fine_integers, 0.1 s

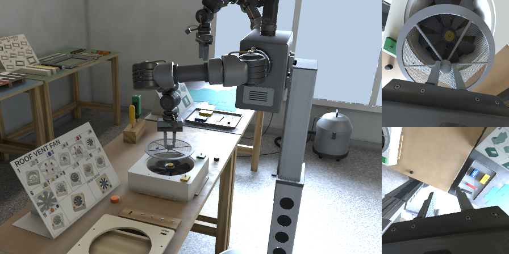R 402 -322 456, 0 0 -100, 61 -79 0, 48. L 420 135 146, 0 0 -100, 94 34 0, 24. Base. Camera -107 1634 878, 26 -89 -38, -96 -29 3
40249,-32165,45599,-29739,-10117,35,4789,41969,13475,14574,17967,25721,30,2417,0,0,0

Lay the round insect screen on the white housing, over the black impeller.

40172,-32277,45595,-29741,-10111,26,4789,41862,13438,14598,17967,25718,45,0,19,-1,898
